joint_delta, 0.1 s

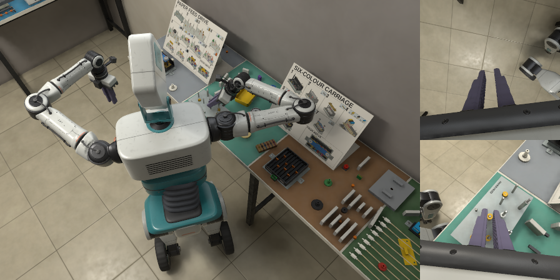R joints 84 96 -87 137 -80 52 -21, 363 -243 878, 34 50 -80, 84 -55 1, 12. L joints 115 44 -106 98 108 -89 8, 470 220 937, 0 -1 -100, -69 -73 0, 19. Torso joints 274. Base. Camera -719 -54 2150, 56 -9 -82, -23 -97 -6

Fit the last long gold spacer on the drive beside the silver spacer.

R479497482497477472494488 B500500500
